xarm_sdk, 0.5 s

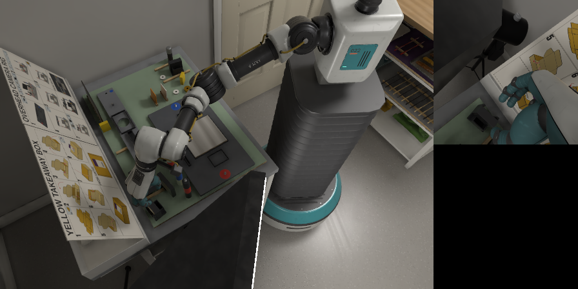R 423 -666 1003, -17 13 -98, 76 -62 -21, 39, tips 15 20 124, 24 74 125, 6 74 125, -10 40 66, -21 39 59. Base. Camera 834 -470 1948, -53 1 -85, 3 100 -1
arm.set_servo_cartesian([422.6, -665.6, 1002.6, -167.9, 0.2, 51.0])
arm.set_gripper_position(346)
arm.move_thumb(15.2, 20.0, 124.1)
arm.move_index(24.1, 73.9, 125.3)
arm.move_middle(6.0, 74.4, 124.6)
arm.move_ring(-9.7, 40.1, 65.9)
arm.move_little(-21.4, 39.1, 59.5)
base.move(0.0, 0.0, 0.0)

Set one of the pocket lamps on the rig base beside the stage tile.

arm.set_servo_cartesian([412.9, -688.1, 926.1, -169.9, 0.0, 40.8])
arm.set_gripper_position(347)
arm.move_thumb(15.3, 19.7, 124.1)
arm.move_index(24.1, 74.0, 125.3)
arm.move_middle(6.1, 74.5, 124.7)
arm.move_ring(-9.7, 40.1, 66.0)
arm.move_little(-21.3, 39.1, 59.7)
base.move(-0.2, 0.1, 0.0)
